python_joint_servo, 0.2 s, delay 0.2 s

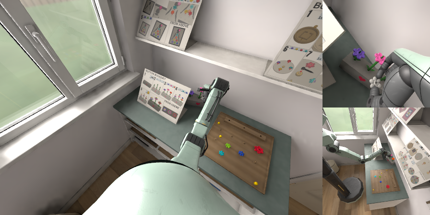R joints 31 40 81 11 -85 -16, 722 -320 986, 1 0 -100, 98 -21 1, 14, tips 22 33 129, 23 78 131, 8 54 76, -13 52 68. Torso joints 642. Base. Camera 107 -1 1618, 64 0 -77, 0 -100 0
arm.servo_j([0.545, 0.701, 1.413, 0.201, -1.489, -0.282])
arm.gripper.move(0.014)
arm.move_thumb(0.022, 0.033, 0.129)
arm.move_index(0.023, 0.078, 0.131)
arm.move_middle(0.008, 0.054, 0.076)
arm.move_ring(-0.013, 0.052, 0.068)
torso.move(0.642)
base.move(0.000, 0.000, 0.000)

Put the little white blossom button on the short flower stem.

arm.servo_j([0.411, 0.856, 1.117, 0.096, -1.317, -0.150])
arm.gripper.move(0.000)
arm.move_thumb(0.022, 0.038, 0.127)
arm.move_index(0.024, 0.072, 0.128)
arm.move_ring(-0.013, 0.051, 0.068)
